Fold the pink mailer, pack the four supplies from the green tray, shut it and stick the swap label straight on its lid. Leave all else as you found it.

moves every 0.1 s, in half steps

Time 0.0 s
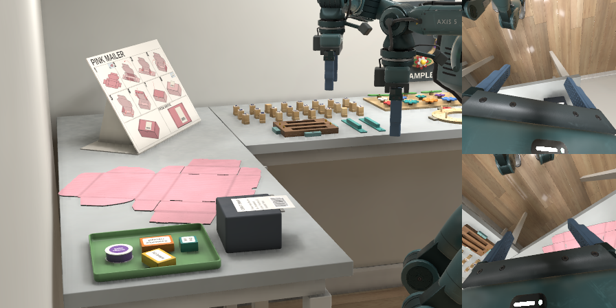C516 R561597725501600500479501402110e591553793 L582602632500600500479501402110e642545587

hold
R500494500 L500494500
R500484500e500484500 L500484500e500484500
R500474500e500472500 L500474500e500472500
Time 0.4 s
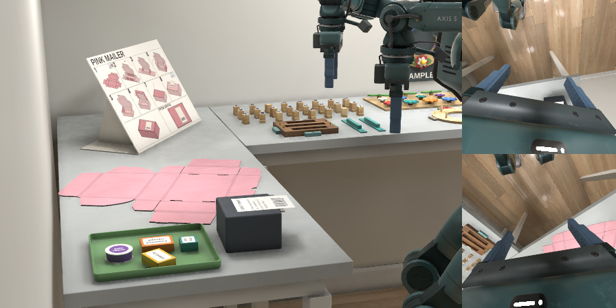C516 R561596725501600500479501402110e591552793 L582601632500600501479501402110e642544588

R500476500e500474500 L500476500e500472500
R500490500 Le500486500
L500498500
R500500500
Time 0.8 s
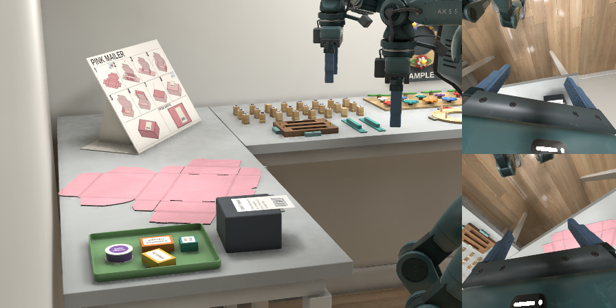C516 R561593725501600500479501402110e591549793 L582598632500600500479501402110e642540588

hold
hold
B503499504
B511495515
B522491530
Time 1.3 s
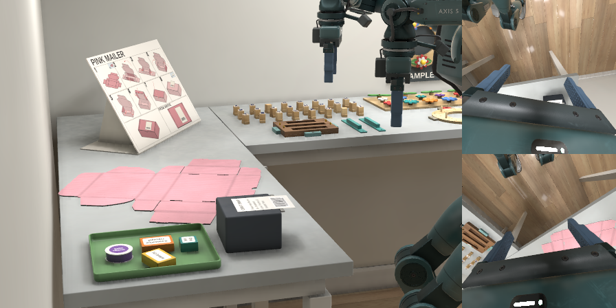C516 R560592725500600501481501402110e588549793 L582597632500600501481501402110e643540588

B534486545
B544483558
B550481566
B553480571
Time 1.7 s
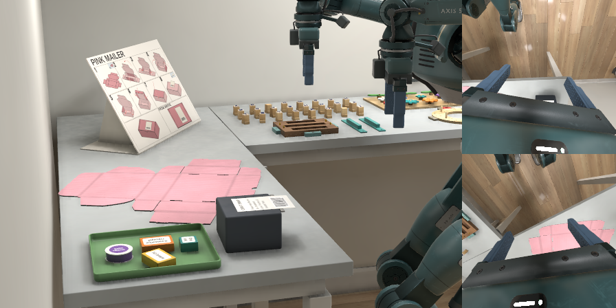C516 R543593718500600501497501400110e560548789 L580597630500600500497500400110e647540596

B553480571
B551481568
B545483560
B537486550
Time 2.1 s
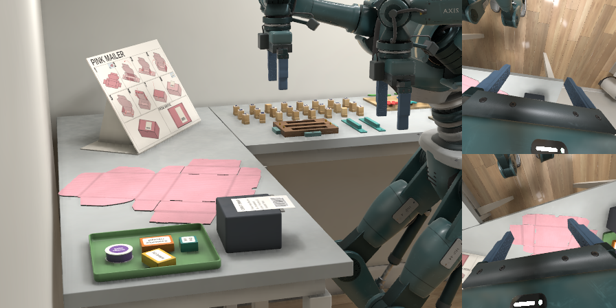C516 R525593705501600501517501401110e527549779 L578597626500600501517501401110e651540607

B527490537
B515494521
hold
hold
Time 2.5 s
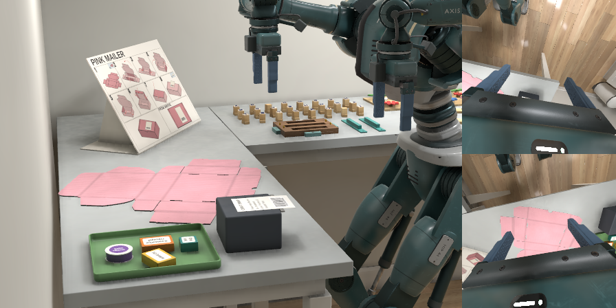C516 R518593699501600501524501403110e516549773 L578597625500600501524501403110e652540611

hold
hold
hold
hold
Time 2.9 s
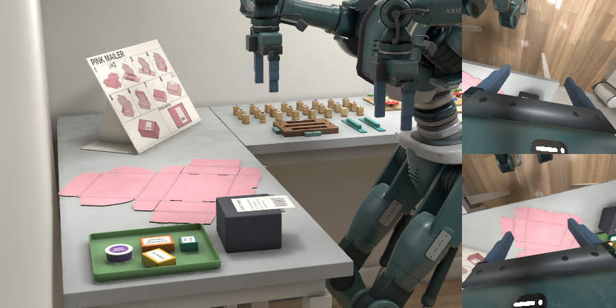C516 R519593699500600501524501403110e516549773 L578597625500600501524501403110e652540611

hold
hold
R502500496498502498500
R508502492494506496500
R515504485492508492500e500502502
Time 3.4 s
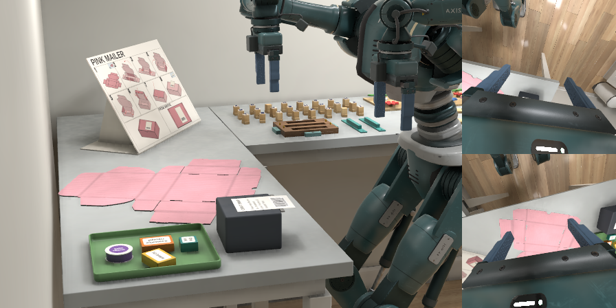C516 R520593698503600498521497402110e516549774 L578597625500600501524501403110e652540611

R519504479489512487500e500500502
R525502471485518481500e498504504
R532502465481524477500e496510506
R536498460479528473500e498508508
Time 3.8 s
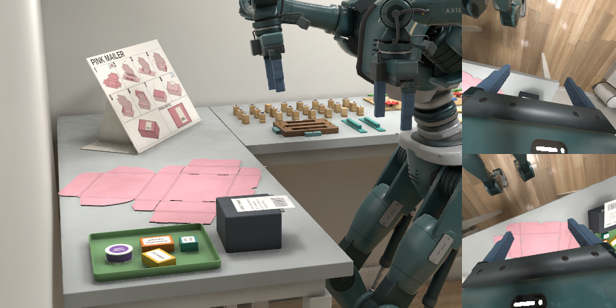C516 R525593693514598487509486401110e516550774 L578597625500600500524500403110e652540611

R542492454477532467500e498510508
R544484448476538461500e496514508
R545478444476542455500e496512510
R543468442476546449500e496514508
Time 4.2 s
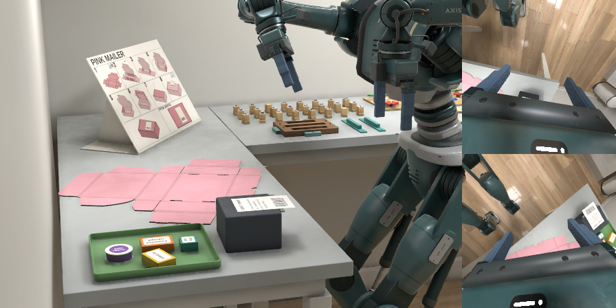C516 R536590680536585462470472409110e515552776 L578597625500600500524500403110e652540611

R539458440479550441500e496518510
R531446439481554433500e496518510
R519436439483558425500e495516512
R505428440484560419500e495518512
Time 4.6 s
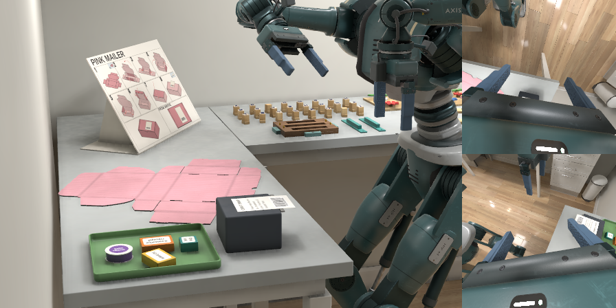C516 R542577667551556434426490434110e514555778 L578597625500600501524500403110e652540611

R489424443486560411500e497516518
R468422450488560405500e497518518
R446424457491560399500e497520516
R428430465491560393500
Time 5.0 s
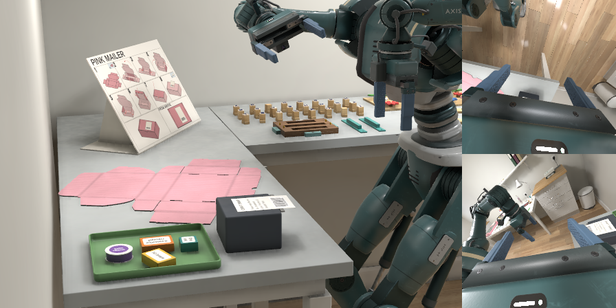C516 R535563658544521412414539466110e514559781 L578597625500600501524501403110e652541611

R405442474493558390500
R388458487491558385500
R376480500489558383500
R369504514487558385500
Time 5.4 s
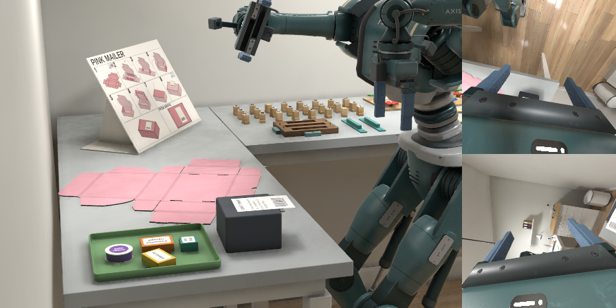C516 R509554655500493400475597493110e513563784 L578597625500600501524501403110e652541611

R365526528487558385500e499522516
R368548542485558387500e499518516
R375566558483560391500e499518516
R387582573481564397500e499516518
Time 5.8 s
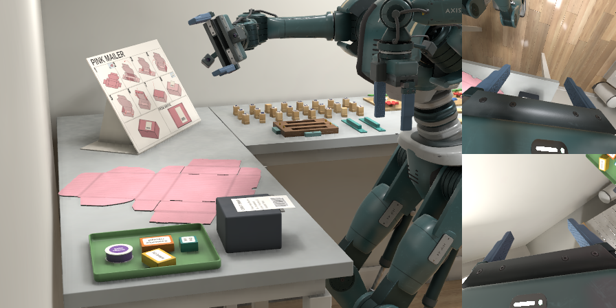C516 R481566664454503411549584477110e513568787 L578598625500600500524500403110e652540611

R398590585481566401500e501516518 Le500502500
R415592598480568409500e501514518
R433596607482568415500e503516524
R451596614486568421500e503514526
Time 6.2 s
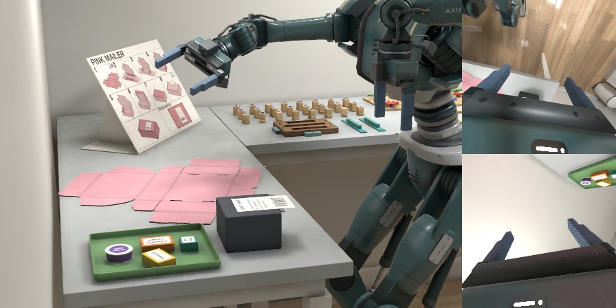C516 R464586686428535440569535437110e513571792 L578597625500600501524500403110e652540611

R469588615487568429500e503510524
R487580612489566437500e503508522
R501570610493562444500
R511560605494558450500
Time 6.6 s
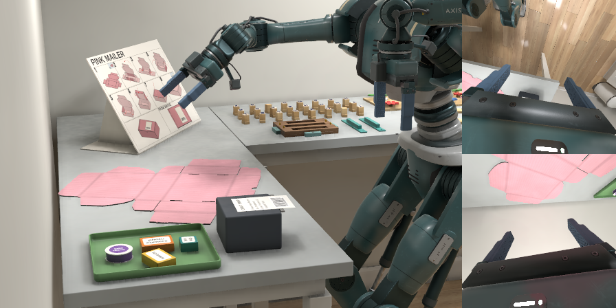C516 R462603710430565472540504409110e514574798 L578597625500600501524501403110e652540611

R518550597496554456500
R524540589500548460500e505502524
R526530579502542466500
R527522567501538472500
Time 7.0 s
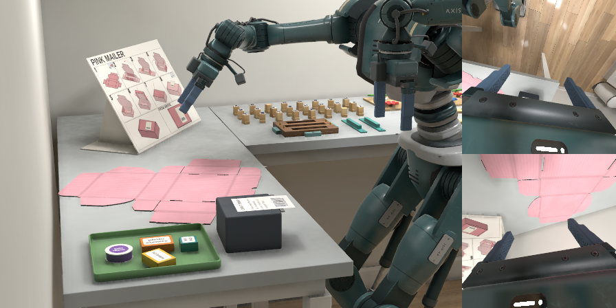C516 R467610726443582492510497401110e515575803 L578597625500600501524501403110e652540611

R527518557503532476500
R524514545503526480500
R518508535503520484500
R513506527503514488500
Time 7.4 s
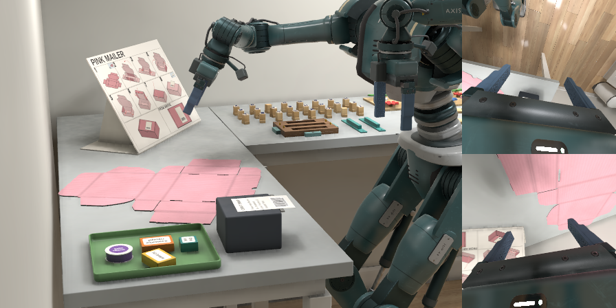C516 R472613737456590505488499401110e516576806 L578597625500600501524501403110e652540611

R507504514502508494500
R504502506
hold
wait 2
L498500500
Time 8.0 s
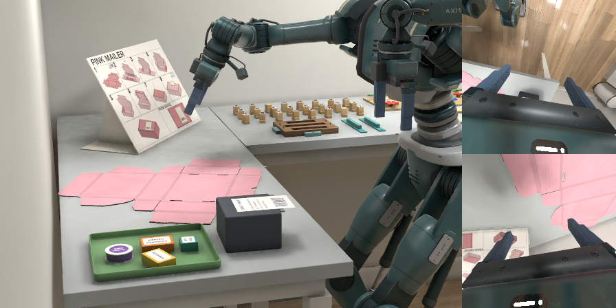C516 R473613739458590506486500401110e516576807 L578597625500600501524501403110e652540611

L492500498502500502500
L480502491504500506500
L471504487506500510500e491528486
L459504484507500512500e485538479
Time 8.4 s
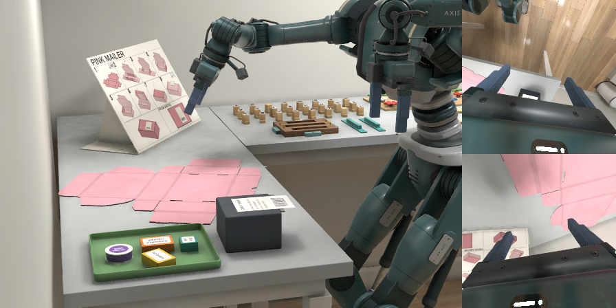C516 R473613739458590506486500401110e516576807 L575598623496600503524504403110e651543609

L447506482509500514500e477544475
L437508479509500516500e471546475
L429510475511500519500e465552474
L419514474511500521500e457560474
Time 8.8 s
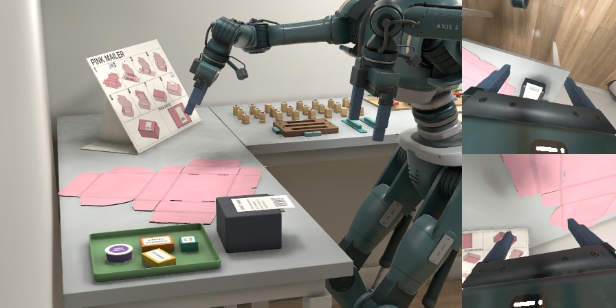C516 R473613739458590506486500401110e516576806 L562599619484598511523514404110e645553604

L409516476511500521500e445560475
L403520480511500521500e437560477
L397524483511502519500e429564481
L388526489509502518500e416562488
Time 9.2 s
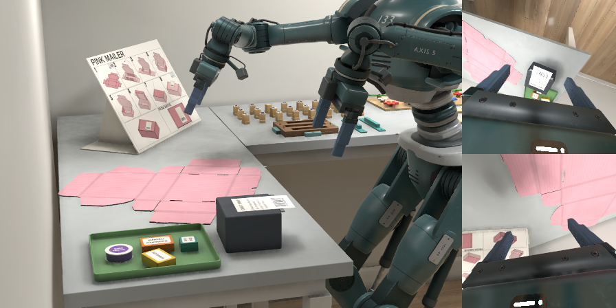C516 R473613739458590506486500401110e516576807 L541603614470594519519526405110e631567599

L384528497507504516500e406556496
L380530506505506514500e402544501
L377530516501506512500e397536509
L377526526497508512500e393532519
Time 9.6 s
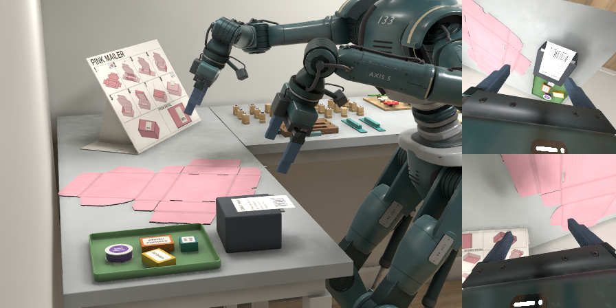C516 R473614739458590506486500401110e516577806 L515610615462589525513532406110e610578599

L380524537496510510500e393524527
L384520545494510508500e394514535
L388514551490510508500e398506541
L393508555486512507500e402498548
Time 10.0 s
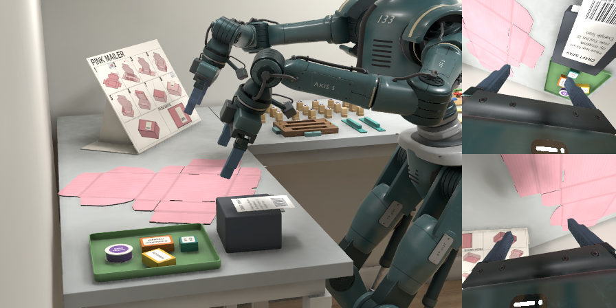C516 R473613739458590506486500401110e516576806 L490614624459588524504528404110e586581606

L403504556484512507500e412492550
L413498556484512507500e422484550
L424494553484510507500
L432490549482510505500
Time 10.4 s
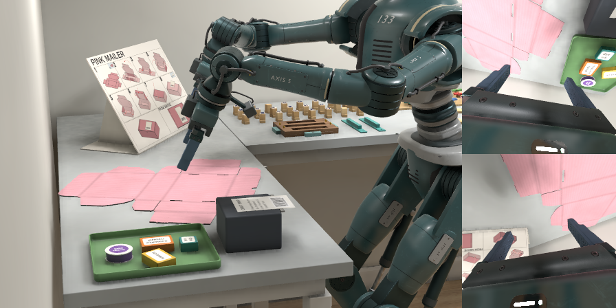C516 R473613739458590506486500401110e516576806 L471615635457589517494516402110e568579617

L442490545484508505500
L452488542486508505500
L460488534486506505500e468478535
L469486527488506505500
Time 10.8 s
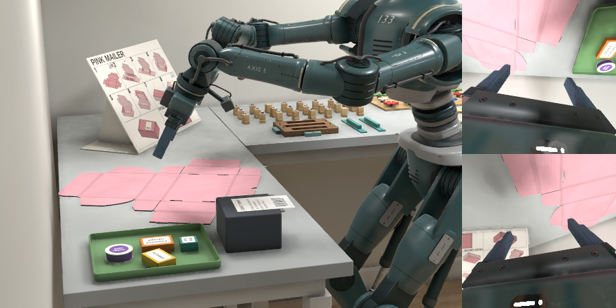C516 R473613739458590506486500401110e516576806 L460612644455589510488505401110e558575627

L479490519492504504500
L487496511496502502500
L494498504
hold
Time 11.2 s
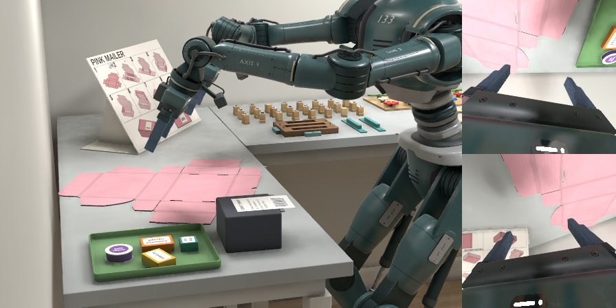C516 R473613739458590506486500401110e516576806 L457611647454588507486500401110e556573630

hold
R498514502498500496485 L500516500500500502484
R494530506498500494470 L498532498500500504469
R492536508498500494500 L496542496500500504500
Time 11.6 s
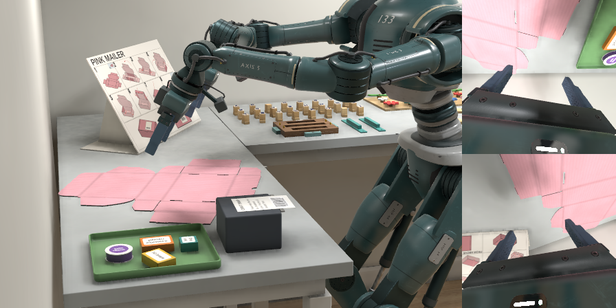C516 R472616739460591506486500401096e516578807 L457614647452588507486500401097e556575630

R492534508500500494469 L494540496500500504466
R492534506500500494500 L496540498500500504500
R490536506498500494471 L494538498502500506468
R490536506498500494500 L492538498502500506500
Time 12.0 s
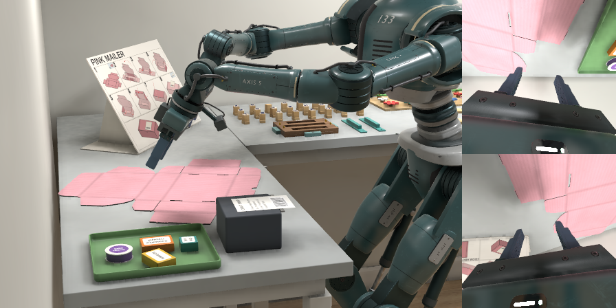C516 R470624740464593505486500401060e517581807 L456623646449586507486500401061e557580629

R490536506498500492473 L490538498500500504471
R488536503498500492500 L490538502500500504500
R486536501498500494475 L488536501500500506473
R486536501500500494500e498506490 L488538501
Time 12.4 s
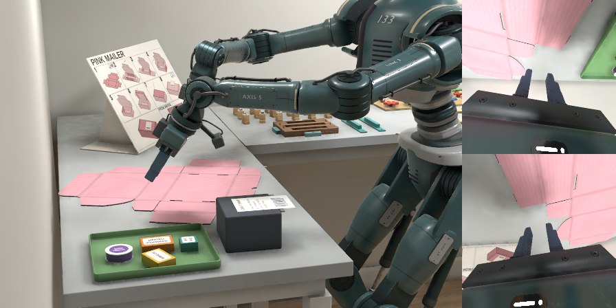C516 R468632741469595504486500401024e517584806 L453631646446584507486499401025e557584631

R486536503498500494476 L486536501502500504475
R486534503498500494500 L486536503502500504500
R488534503498500494500 L486532503500500506500
R492522500500500496500 L492520502500500504500
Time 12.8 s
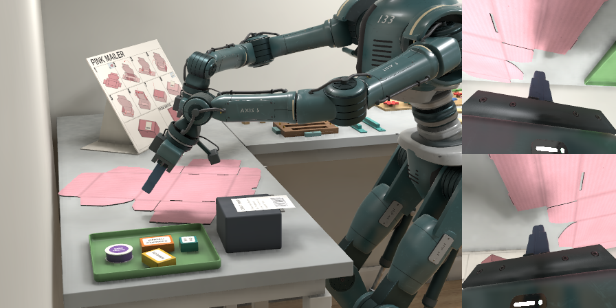C516 R465639742474597504486500401000e517586804 L450638647444582508486499401000e556588634

R496508500500500498500
R500498500
hold
hold
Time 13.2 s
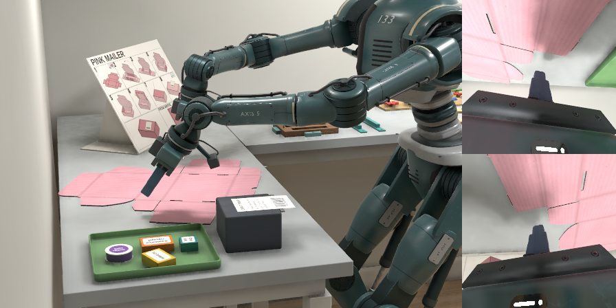C516 R464640742475597504486500401000e517586804 L450639647443582508486500401000e556589635

R500500500
R500514500 L498512500
R498538498 L494534500
R498552496 L494550502
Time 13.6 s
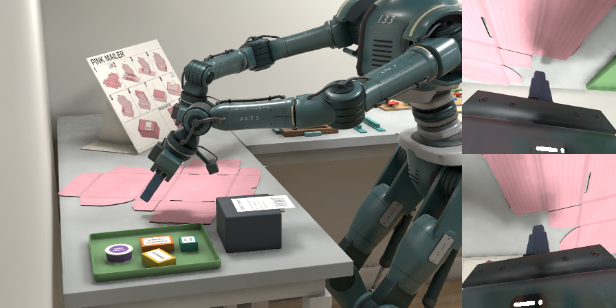C516 R464645742475597504486500401000e518588803 L449644647443582508486500401000e555590636

R500552494 L498550504
R506538490500498502500 L510536506
R515518489 L528514509500498500500e522506467
R524504495500492500500 L549504512500492500500
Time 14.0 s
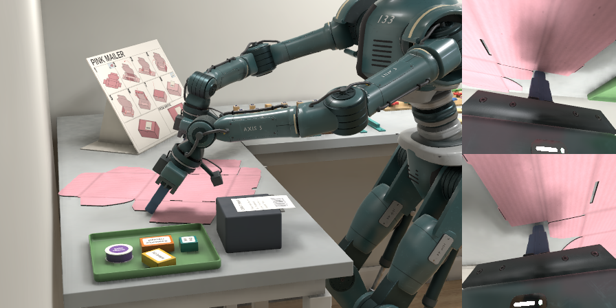C516 R465651740474596504486500401000e519592802 L452650648443582508486500401000e557593636

R532506507500486498500 L569500515500486500500
R533506518500482498500 L583502518500484498500
R533506524500482498500e510494541 L585502518500482500500
R533506526502482496500 L585502518500482500500
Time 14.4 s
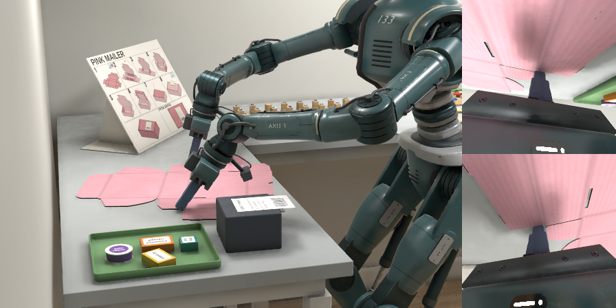C516 R471651742473596500498499400000e520592809 L468650652442582501498499400000e568594623

R531506525502482496500 L585502520502482500500
R531506523500482498500 L585500522502482498500
R531506523502482498500 L585500524500482498500
R533506522502482498500 L583500524500482500500e533504479
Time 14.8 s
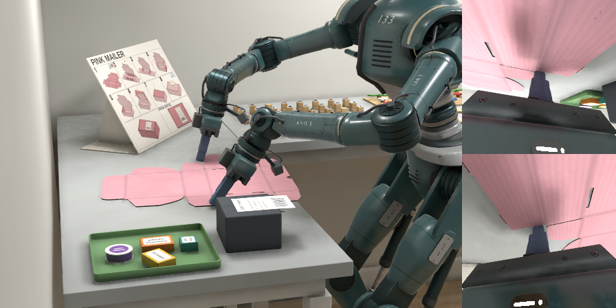C516 R476651747473596496511499401000e523591816 L487650656443582494511500401000e578597616

R533506520502482498500 L581502524500482500500
R535506518502484496500 L577502520500484498500
R536506512502488496500 L567502515500488498500
R530506507 L544502510
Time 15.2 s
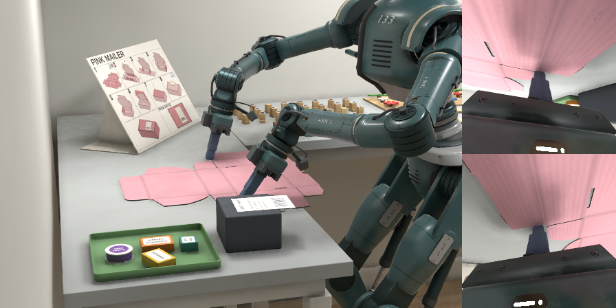C516 R483651750474596494523500403000e525590822 L504650661444582487523500403000e585598613

R518506505500498498500 L520502505500498498500
hold
L500500500
L500500500500500500500
hold
L498500500
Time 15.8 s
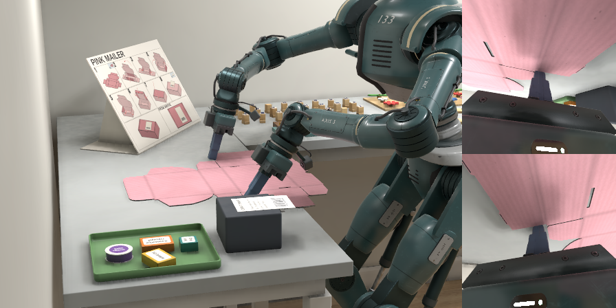C516 R484651750474596493523500403000e526590823 L506650661444582486523500403000e586599612

R490494502494500498500 L500480504500500500512
R468472503478502497500 L506444510502500498500
R444452501466504498500 L521436531502500496524
R432450497464506498500 L541462560500500496500e473496513
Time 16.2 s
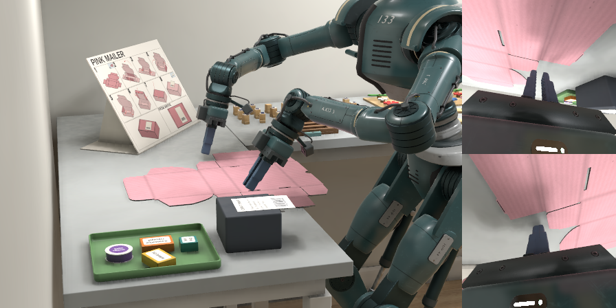C516 R478646750475595481522486403000e528589827 L507641664445583487523500403017e584596612

R426456491462506498500 L554486581500500496519e465512528
R425462487462504498500 L558496587500500496500e460524538
R425472481464504498500 L556502589500500496514e458530548
R425486473464504498500 L552512592502500496500e455536558
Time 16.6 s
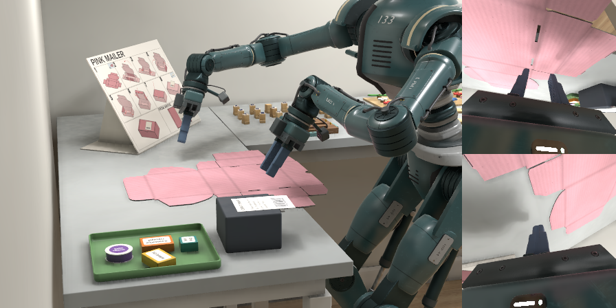C516 R464638748476588459518463409000e527589825 L518639680447584487523500403040e576600620

R426498465462506498500 L546518592502498496514e455538568
R426504463462506498500 L544520592500500496500
R426504457464504498500 L544520594500500496514
R426512449468504499500 L544520594502500496500
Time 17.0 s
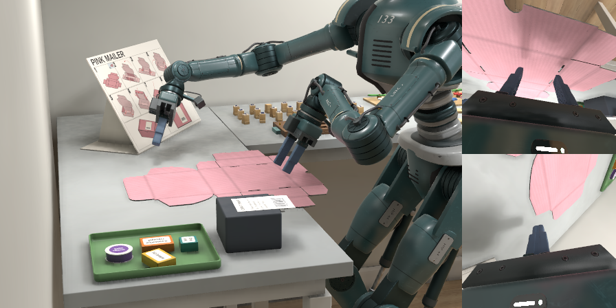C516 R446637739476572435513436424000e523595813 L529643702450586488524500403067e567609636

R437522435476504501500 L533522572
R452534422 L516526535500500498500
R471534431498502500500 L506528506
R488520459 L500530500e504504494
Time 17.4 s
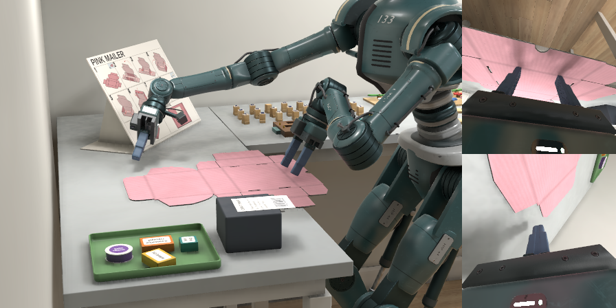C516 R435643724475564428512428432000e519596790 L534648712452587488524500403070e565614645

L500524500
L500514500
hold
hold
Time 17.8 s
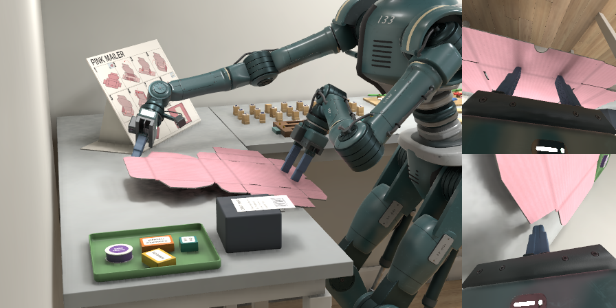C516 R435644723474565428511428431000e518596788 L533651712451587488524500403070e565615644

hold
R503506478500498500500
R506510454
R509508442
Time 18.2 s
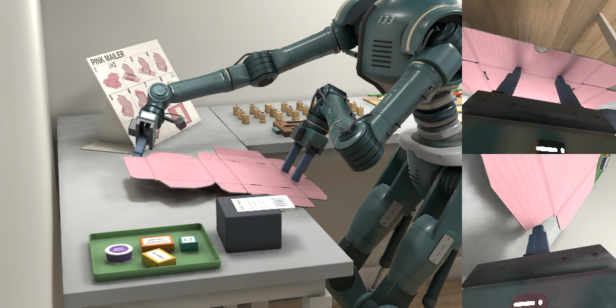C516 R435645718475565428512428432000e518596784 L534651712451587488524500403070e566615644

R508504450 L500500500
R503508468 L500498500
R501516488 L498494500500500500504
R500512498 L490478498498500508500
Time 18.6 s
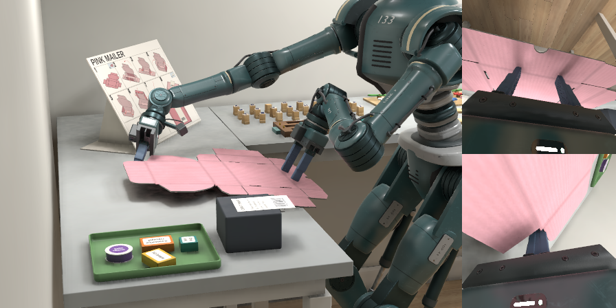C516 R436647711475565428512428431000e519595777 L534651712452587488524500403072e565615644

L478464495495500516508
L462470492493500526500
L448486490492500534506
L443496487492500538500
